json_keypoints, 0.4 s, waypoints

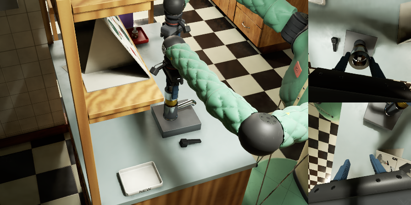R 658 -233 227, 0 0 -100, 73 69 0, 59. L 697 -4 179, 0 1 -100, 17 -99 -1, 56. Base. Camera 933 1125 1185, -11 -72 -68, -99 14 1
{"right": {"points": [658.1, -233.4, 347.1, 629.2, -260.6, 227.1, 686.7, -206.3, 227.0]}, "left": {"points": [696.3, -4.4, 299.2, 703.0, -41.1, 179.0, 690.1, 33.8, 179.4]}, "base": [0.0, 0.0, 0.000]}

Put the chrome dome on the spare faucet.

{"right": {"points": [658.2, -233.4, 347.1, 629.2, -260.5, 227.1, 686.7, -206.3, 227.0]}, "left": {"points": [696.6, -4.4, 295.8, 702.0, -34.0, 175.6, 691.6, 26.8, 176.0]}}
